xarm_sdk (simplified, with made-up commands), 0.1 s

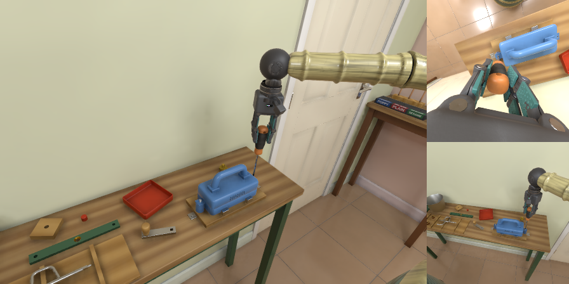R 646 -385 1102, 0 -1 -100, 61 79 -1, 32. Base. Camera 191 196 1514, 65 -54 -53, -60 -80 7
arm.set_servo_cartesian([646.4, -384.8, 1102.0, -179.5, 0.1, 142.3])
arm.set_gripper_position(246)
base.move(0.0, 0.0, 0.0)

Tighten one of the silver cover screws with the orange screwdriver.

arm.set_servo_cartesian([646.0, -385.6, 1098.5, -179.0, 0.2, 115.9])
arm.set_gripper_position(175)
